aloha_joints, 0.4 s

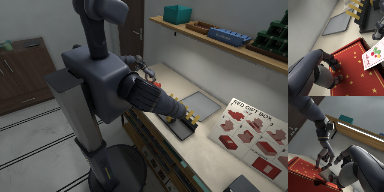R joints 46 13 -112 109 -55 -95 104, 417 79 139, 80 26 -55, 54 9 83, 18, tips 15 22 124, 15 66 126, 6 43 70, -10 41 64, -22 40 58. L joints 46 40 -59 91 73 -54 -24, 550 122 88, 2 -4 -100, -48 88 -4, 20, tips 15 -29 125, 24 -64 125, 6 -64 125, -10 -40 66, -21 -39 59. Torso joints 780. Base. Camera -228 -477 807, 57 48 -67, 67 -75 2
[0.810, 0.697, -1.027, 1.594, 1.275, -0.936, -0.419, 0.21, 0.015, -0.029, 0.125, 0.024, -0.064, 0.125, 0.006, -0.064, 0.125, -0.010, -0.040, 0.066, -0.021, -0.039, 0.059, 0.803, 0.234, -1.957, 1.901, -0.956, -1.659, 1.814, 0.19, 0.015, 0.022, 0.124, 0.015, 0.066, 0.126, 0.006, 0.043, 0.070, -0.010, 0.041, 0.064, -0.022, 0.040, 0.058, 0.780, 0.000, 0.000, 0.000]

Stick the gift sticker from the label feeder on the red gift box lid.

[0.803, 0.695, -1.028, 1.585, 1.278, -0.927, -0.429, 0.21, 0.014, -0.030, 0.125, 0.024, -0.064, 0.125, 0.006, -0.064, 0.126, -0.010, -0.040, 0.066, -0.021, -0.039, 0.060, 0.802, 0.235, -1.957, 1.905, -0.959, -1.663, 1.810, 0.15, 0.015, 0.025, 0.125, 0.015, 0.066, 0.125, 0.006, 0.043, 0.073, -0.010, 0.040, 0.066, -0.021, 0.040, 0.059, 0.780, 0.000, 0.000, 0.000]
